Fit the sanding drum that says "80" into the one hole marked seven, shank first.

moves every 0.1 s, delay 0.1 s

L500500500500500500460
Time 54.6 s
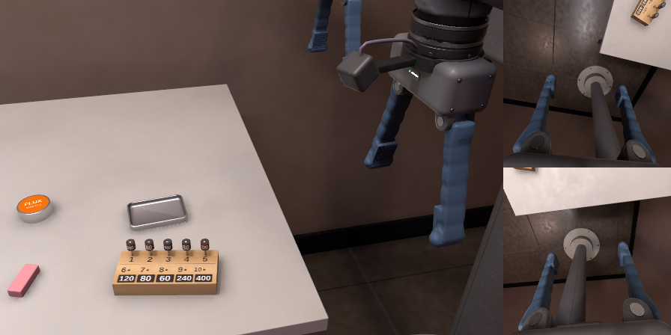C534 R532582446500600500473500596124e526532527 L541584358500600500473500596124e596529296

L494502502500501501460
L484506506500501501460
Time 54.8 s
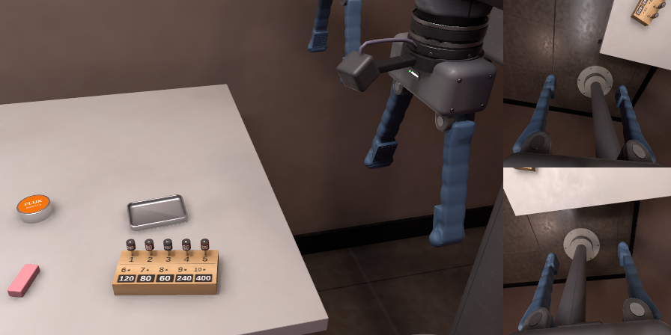C534 R532582446500600500473500596124e526532527 L541584358500600500473500596124e596529296

L468511513499503503500
L452517518499504504460
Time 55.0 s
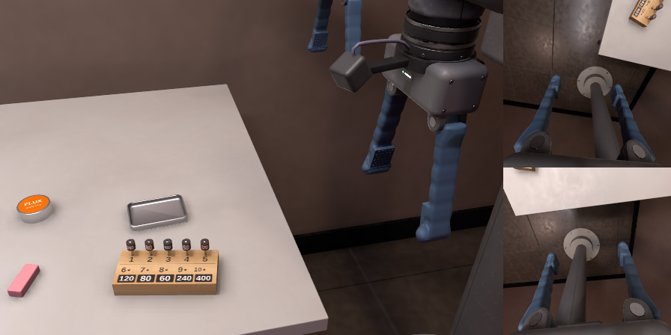C534 R532582446500600500473500596124e526532527 L537586360499600500474500597084e593529298

L442520523499505506460
L436522525499505506460
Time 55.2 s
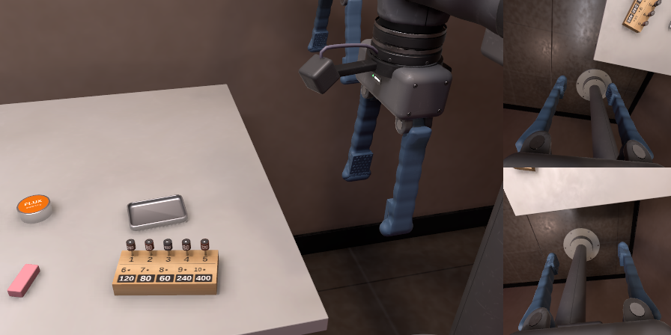C534 R532582446500600500473500596124e526532527 L528589363497600499477500597081e587530302

L434522525499506507460
L434523526499506507472
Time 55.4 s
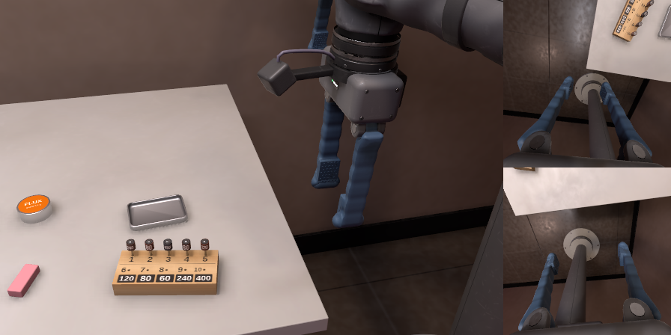C534 R532582446500600500473500596124e526532527 L518592368494600499480500598044e580532308

L433522526499506507500e462516538
L433523526499506507500
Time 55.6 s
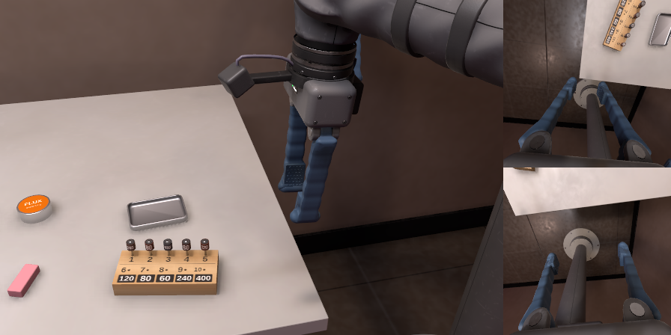C534 R532582446500600500473500596124e525532527 L504597373490599499484499599044e573534315

L433523526499505507500
L433523526499505508500
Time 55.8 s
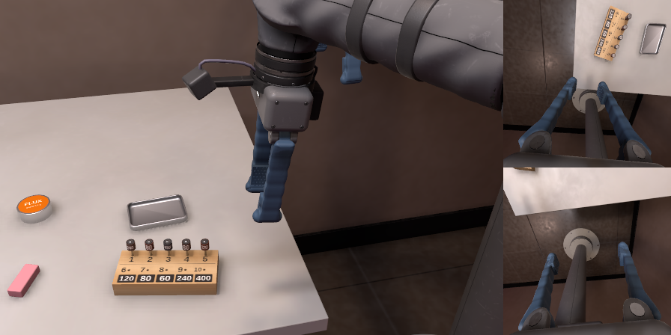C534 R532582446500600500473500596124e525532527 L494600377487599499487499599044e567537322

L434523526499506508500
L434525525499506508500
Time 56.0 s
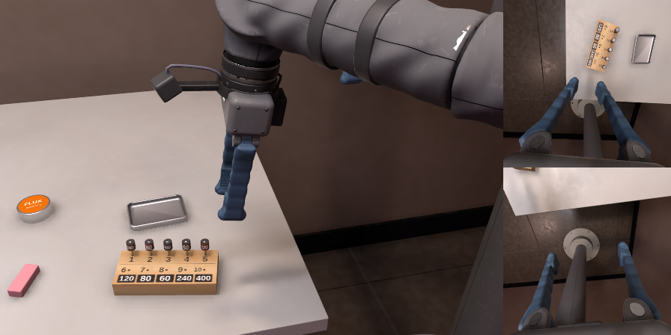C534 R532582446500600500473500596124e525532527 L483604382483599499490499600030e562539330

L436528524499506508500
L438533523499506508500
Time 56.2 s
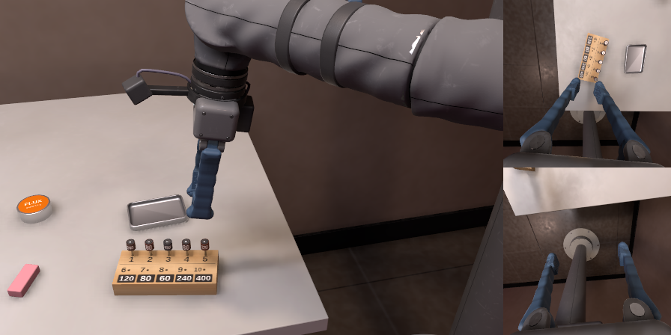C534 R532582446500600500473500596124e525532527 L476607385481598499493499600030e558541339

L447537520499505507500
L459537516499505507500
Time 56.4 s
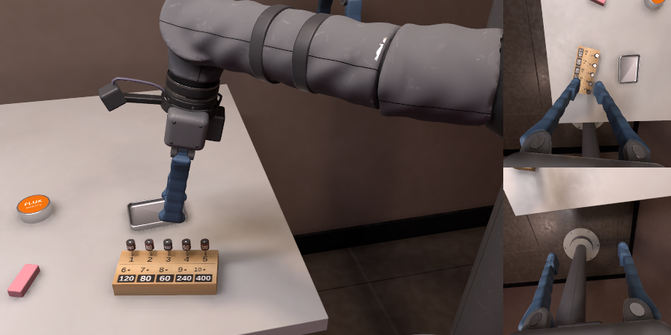C534 R532582446500600500473500596124e525532527 L465615389477597500496500600030e554545349

L473533510
L485527506499502505500
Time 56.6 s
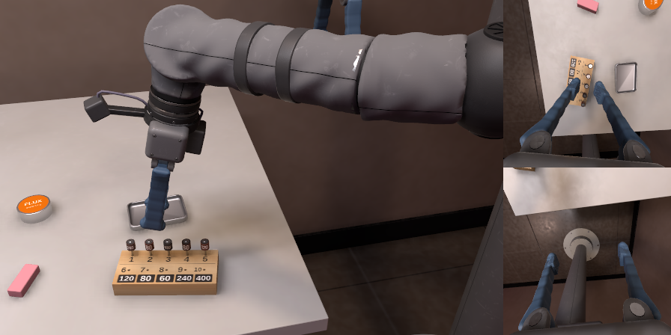C534 R532582446500600500473500596124e525532527 L461619391475597500498500600030e553549356

L492518503
L497510501500501502500
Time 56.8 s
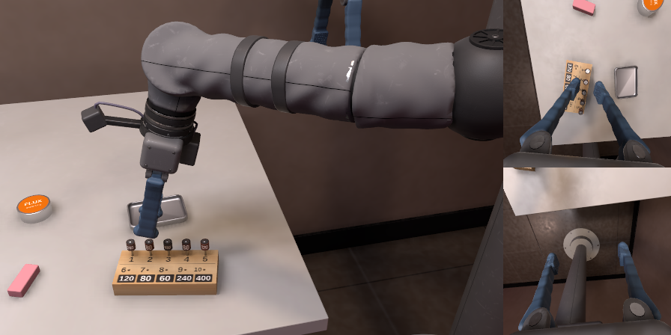C534 R532582446500600500473500596124e525532527 L460623392473596500499500600030e553551358

hold
hold
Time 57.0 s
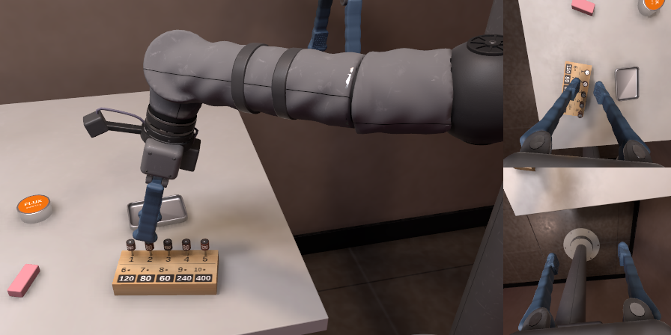C534 R532582446500600500473500596124e526532527 L459623392473596500499500600030e553551358

hold
hold
hold
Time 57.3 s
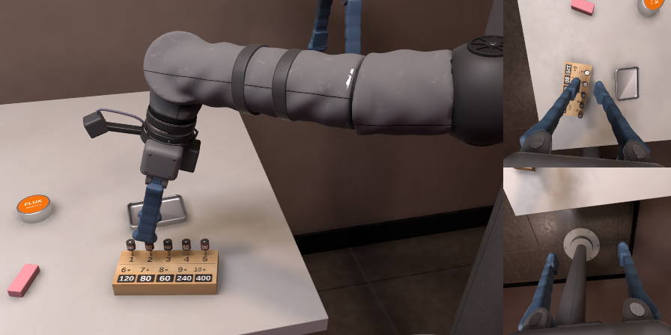C534 R532582446500600500473500596124e526532527 L459623392473596500499500600030e553551358

L499506498
L499511497
L499518497
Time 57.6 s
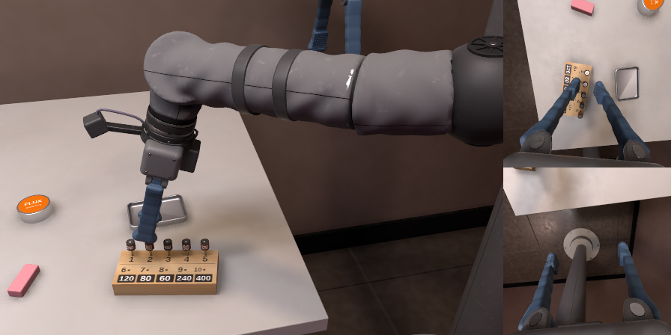C534 R532582446500600500473500596124e526532527 L459625391473596500500500600030e553552358

L499521498
L499520499
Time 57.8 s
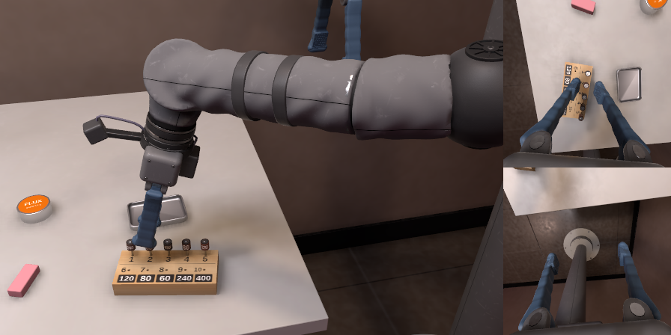C534 R532582446500600500473500596124e526532527 L459628391473596500499500600030e553554359

L499516499
L500512499
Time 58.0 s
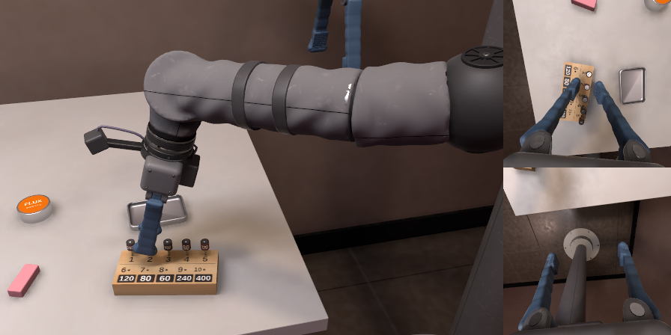C534 R532582446500600500473500596124e526532527 L459630391473596500500500600030e553555360

L500508500
L500504500
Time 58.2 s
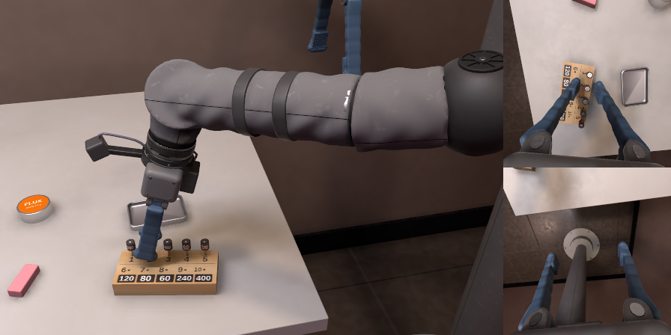C534 R532582446500600500473500596124e526532527 L459632391473596500500500600030e553556360

hold
hold
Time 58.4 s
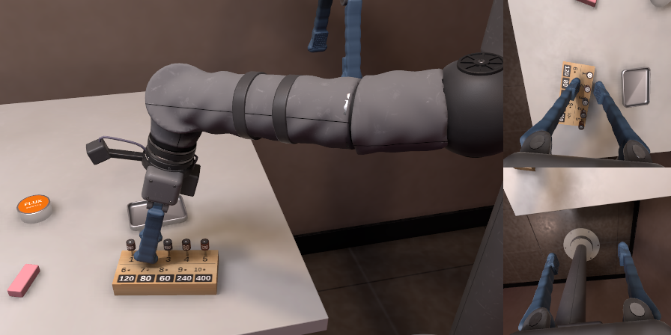C534 R532582446500600500473500596124e526532527 L459633391473596500500500600030e553557360

L500500500500499500470
L500500500
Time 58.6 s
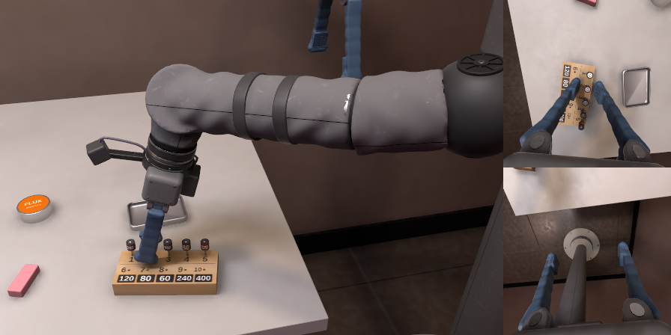C534 R532582446500600500473500596124e526532527 L459633391473596500499500600030e553557360

hold
hold
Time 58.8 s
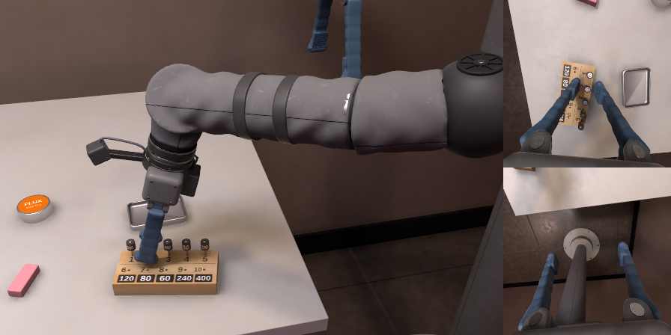C534 R532582446500600500473500596124e526532527 L459633391473596500499500600014e553557360

hold
hold
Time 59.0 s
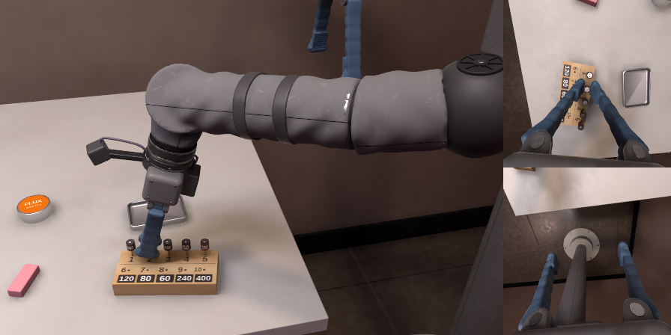C534 R532582446500600500473500596124e526532527 L459633391473596500499500600011e553557360

hold
hold
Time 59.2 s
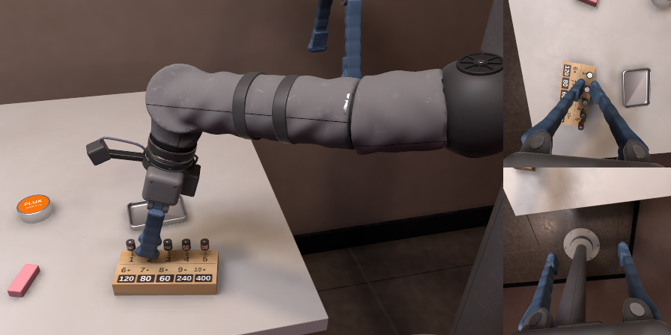C534 R532582446500600500473500596124e526532527 L459633391473596500499500600011e553557360

hold
hold
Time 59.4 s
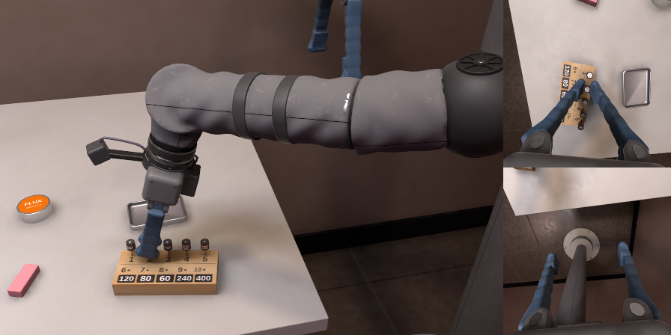C534 R532582446500600500473500596124e526532527 L459633391473596500499500600011e553557360

hold
hold
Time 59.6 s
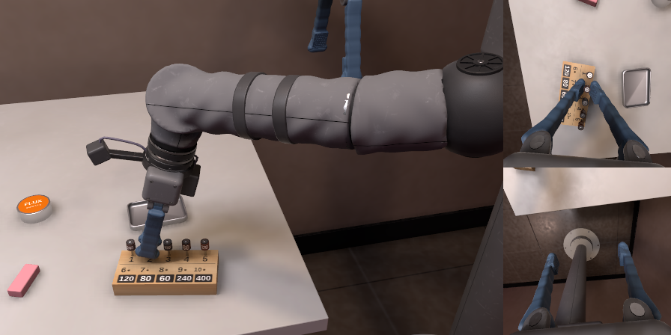C534 R532582446500600500473500596124e526532527 L459633391473596500499500600010e553557360

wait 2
L500495500
L500491500
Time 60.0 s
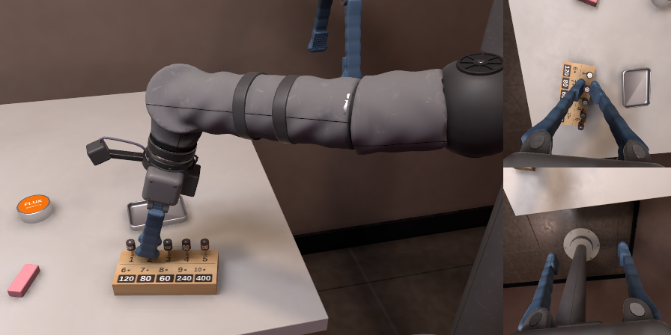C534 R532582446500600500473500596124e526532527 L459633391473596500499500600010e553556360

L500484500
L500481499
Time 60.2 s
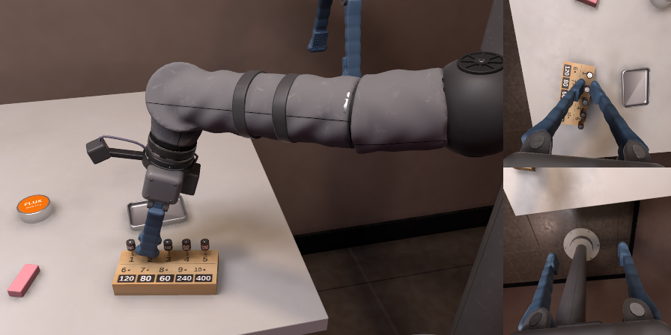C534 R532582446500600500473500596124e526532527 L459631391473596500499500600010e553555360

L500482492500501500500
L501486485499500500500
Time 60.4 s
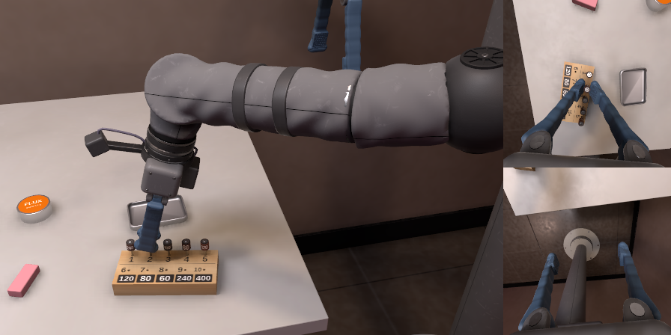C534 R532582446500600500473500596124e526532527 L459627390472596500499500600010e553553358

L501494480e502490486
L501501479499500500500e502492487
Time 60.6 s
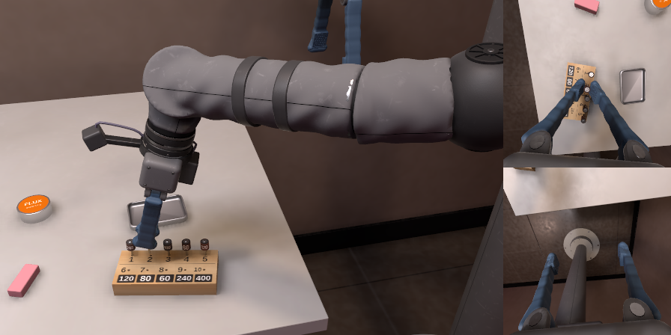C534 R532582446500600500473500596124e526532527 L459626388472596499499500600010e553552356

L501506484e501495492
L500507491
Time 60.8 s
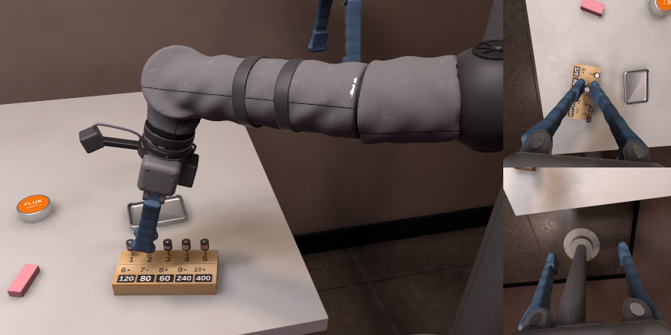C534 R532582446500600500473500596124e526532527 L459626384472596499499501600010e554551354

L500505496
L500504498
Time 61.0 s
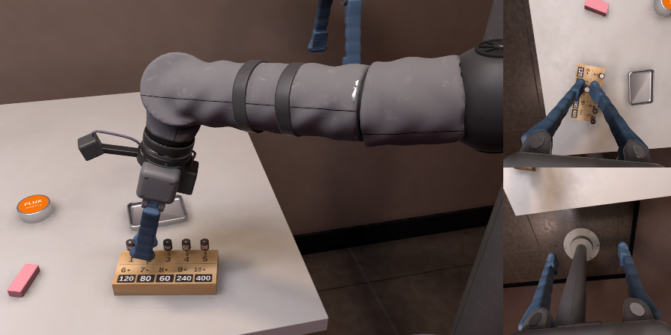C534 R532582446500600500473500596124e526532527 L459627383472596499499501600010e554551354

L500503499
hold
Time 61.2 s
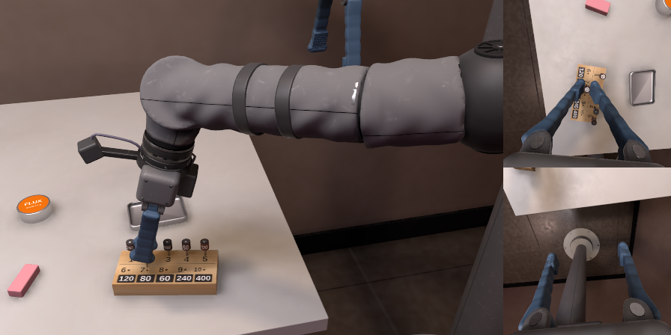C534 R532582446500600500473500596124e526532527 L459628383472596499499501600010e554551354

hold
hold
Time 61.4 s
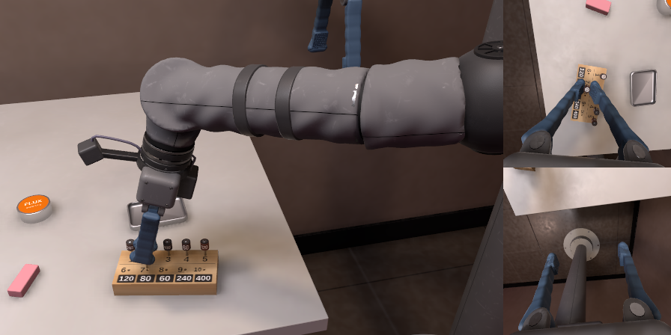C534 R532582446500600500473500596124e526532527 L459628383472596499499501600010e554551354

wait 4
L500501501499500500500
hold
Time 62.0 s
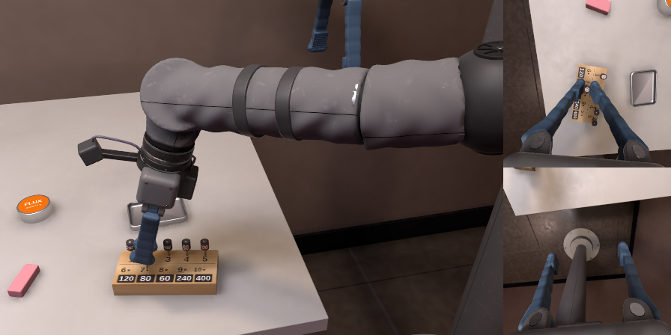C534 R532582446500600500473500596124e526532527 L459628383472596498499502600010e554551354

L500502501
hold
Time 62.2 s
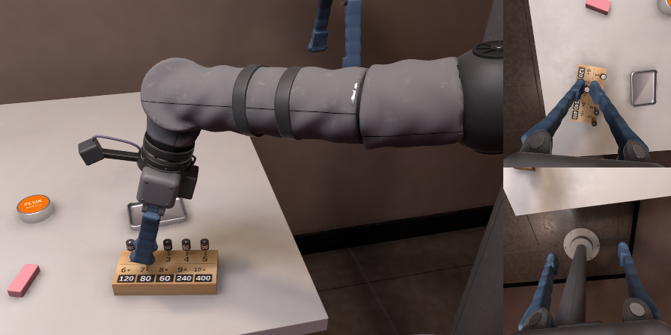C534 R532582446500600500473500596124e526532527 L459629383472596498499502600010e554551354

L500502500
hold
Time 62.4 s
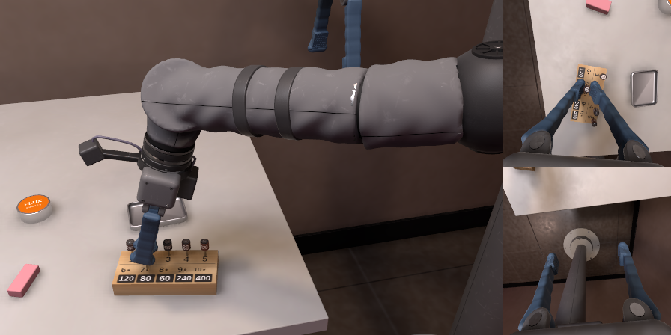C534 R532582446500600500473500596124e526532527 L459629383472596498499502600010e554552355

L500502500
L500502500
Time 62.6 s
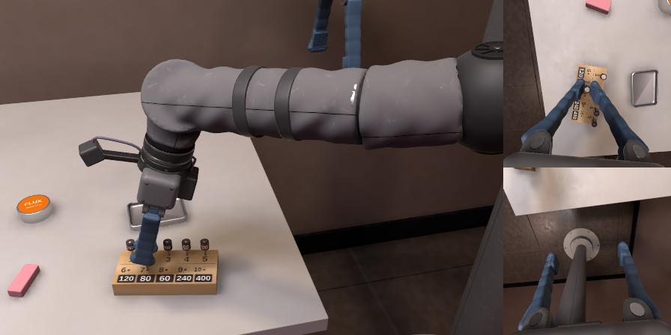C534 R532582446500600500473500596124e526532527 L459629383472596498499502600010e554552355

L500502500
L500502500
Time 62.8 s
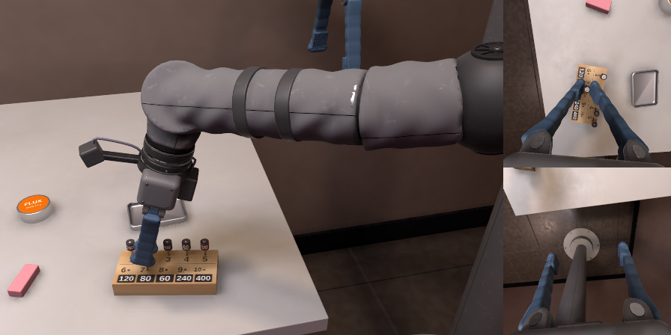C534 R532582446500600500473500596124e526532527 L459630383472596498499502600010e554552355

L500502500
L500503500
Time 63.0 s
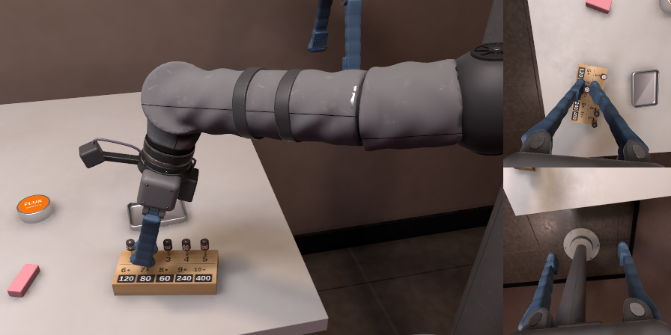C534 R532582446500600500473500596124e526532527 L459630383472596498499502600010e554552355

L500504500
L500506500
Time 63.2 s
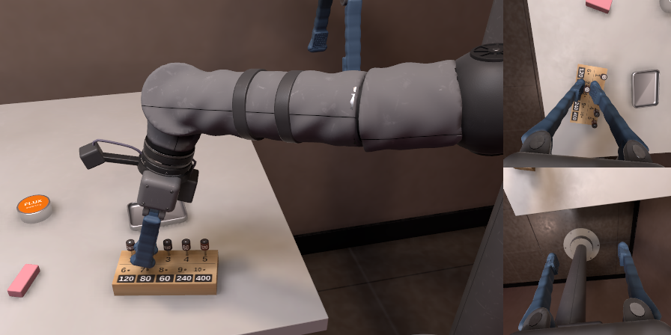C534 R532582446500600500473500596124e526532527 L459631383472596498499502600010e554552355

L500507500
L500507500
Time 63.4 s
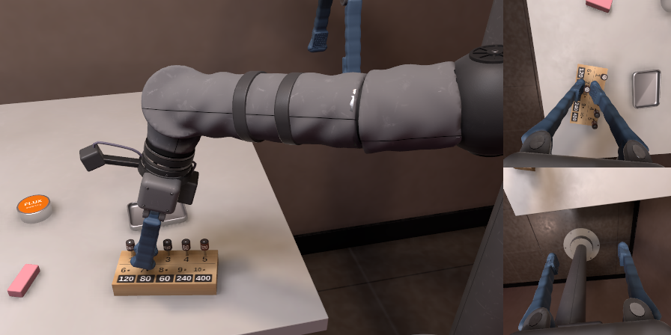C534 R532582446500600500473500596124e526532527 L459631383472596498499502600010e554553355

hold
L500503500
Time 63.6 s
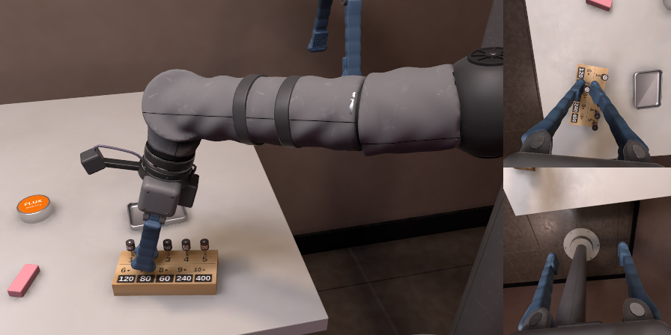C534 R532582446500600500473500596124e526532527 L459632383472596498499502600010e554554356

L500502500
L500502500
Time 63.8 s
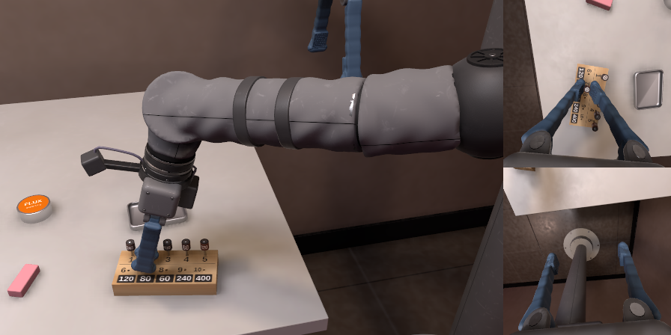C534 R532582446500600500473500596124e526532527 L459633383472596498499502600010e554554356

hold
L500501500
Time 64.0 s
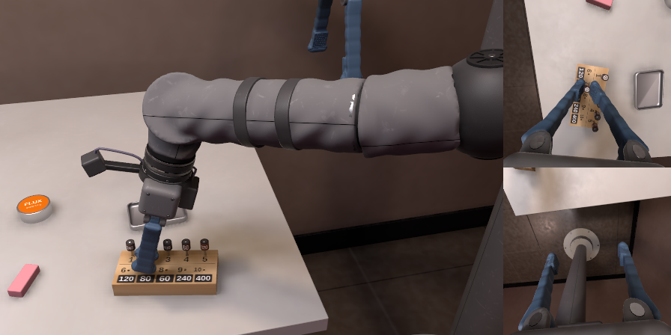C534 R532582446500600500473500596124e526532527 L459633383472596498499502600010e554554356

hold
hold
L500501500500500500514
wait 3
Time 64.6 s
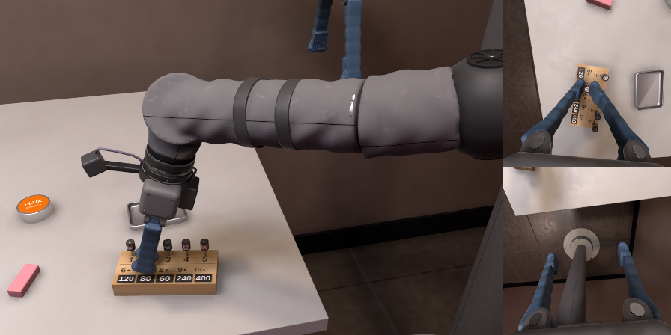C534 R532582446500600500473500596124e526532527 L459633383472596498499502600016e554554356

hold
hold
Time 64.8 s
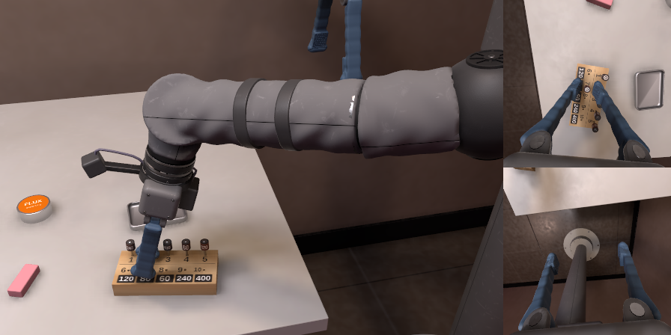C534 R532582446500600500473500596124e526532527 L459633383472596498499502600025e554554356

L500496500
L500491500
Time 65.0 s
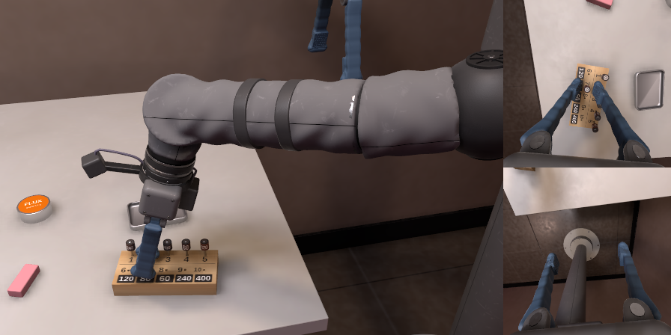C534 R532582446500600500473500596124e526532527 L459633383472596498499502600025e554554356

L500481500
L500470500
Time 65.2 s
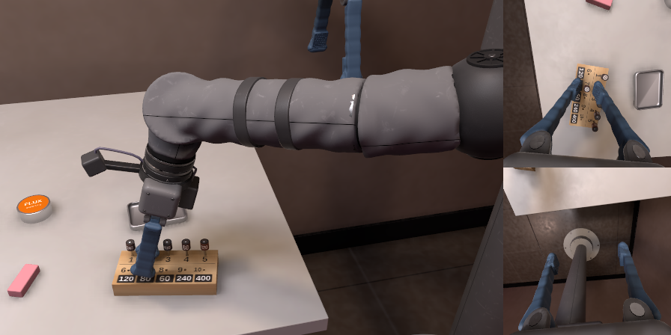C534 R532582446500600500473500596124e526532527 L459632383472596498499502600025e554553355

L503458500500500500540
L507448500500500500540
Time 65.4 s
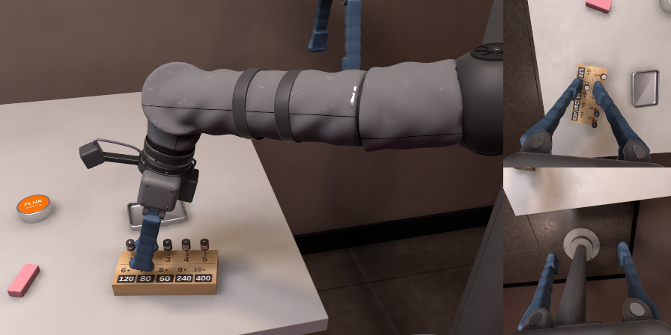C534 R532582446500600500473500596124e526532527 L459627383472596498499502600025e554549353

L513446499500500500540
L517448500500500499540
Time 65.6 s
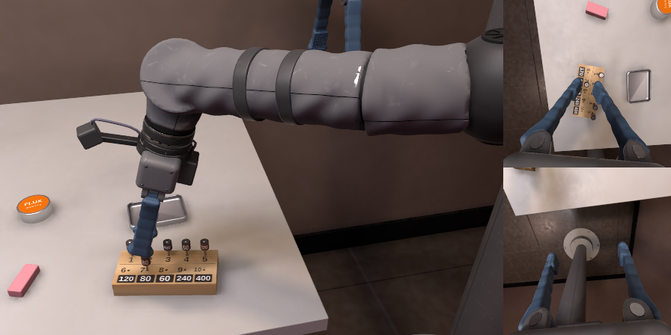C534 R532582446500600500473500596124e526532527 L461616383472596498499502600026e554543349

L518457499500500499540
L516468499500500499540
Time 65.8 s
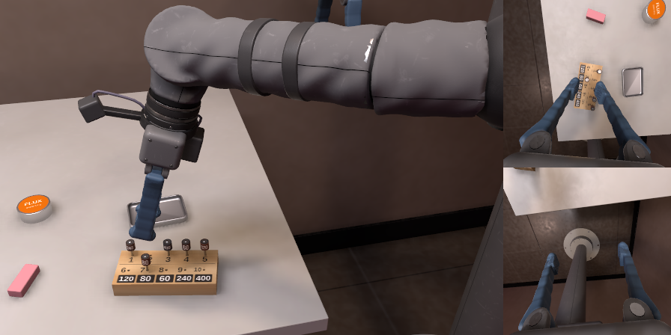C534 R532582446500600500473500596124e526532527 L463610383472596498499502600059e555538345

L512481499500500499540
L506490500500500499540
